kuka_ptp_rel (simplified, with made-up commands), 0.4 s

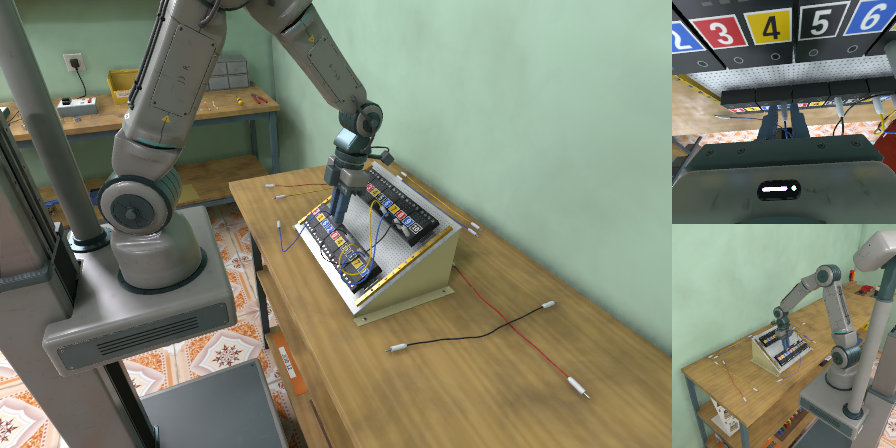R joints 16 22 19 120 -9 52 7, 432 -5 107, -23 -1 -97, 1 -100 0, 18. Torso joints 484. Base. Camera 124 -675 564, 35 76 -55, 91 -41 1

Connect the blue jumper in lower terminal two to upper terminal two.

PTP_REL {A1 0.24, A2 -1.78, A3 0.36, A4 -1.92, A5 0.96, A6 3.56, A7 -0.79}
